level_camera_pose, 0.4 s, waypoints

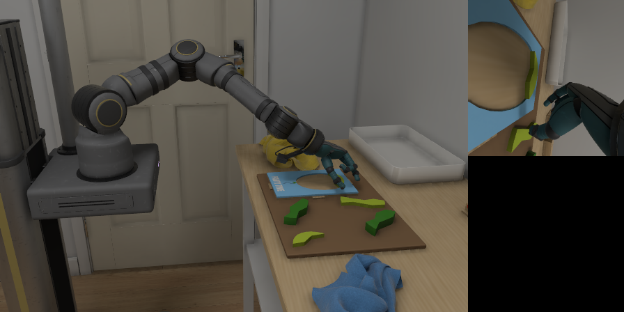R 271 441 927, 45 73 -51, 78 -5 62, 28, tips 13 11 105, 13 67 105, 6 37 62. Base. Camera 490, 0 37 93, 100 1 0
R568610482545573449578495562028t500500500i500500500m500500500 B500500500

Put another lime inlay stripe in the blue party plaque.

R569611471565572476535500594029t500499500
